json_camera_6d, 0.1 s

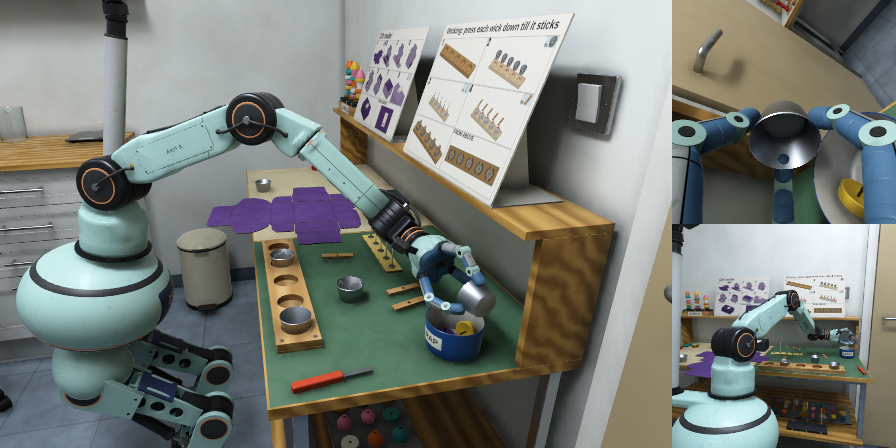R 226 118 734, 44 49 -75, -7 85 51, 48, tips 0 -31 146, 28 16 146, -28 16 146. Base. Camera 503, -1 -93 -38
{"arm": {"position": [0.226, 0.118, 0.734], "rotation": [-0.893, 0.172, -0.415, -0.073, 0.855, 0.513], "gripper": 0.048, "thumb": [0.000, -0.031, 0.146], "index": [0.028, 0.016, 0.146], "middle": [-0.028, 0.016, 0.146]}, "base": [0.000, 0.000, 0.000]}

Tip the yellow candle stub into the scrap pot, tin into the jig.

{"arm": {"position": [0.219, 0.111, 0.739], "rotation": [-0.890, 0.171, -0.422, -0.204, 0.680, 0.704], "gripper": 0.033, "thumb": [0.000, -0.024, 0.144], "index": [0.017, 0.010, 0.142], "middle": [-0.018, 0.011, 0.143]}, "base": [0.000, 0.000, 0.000]}
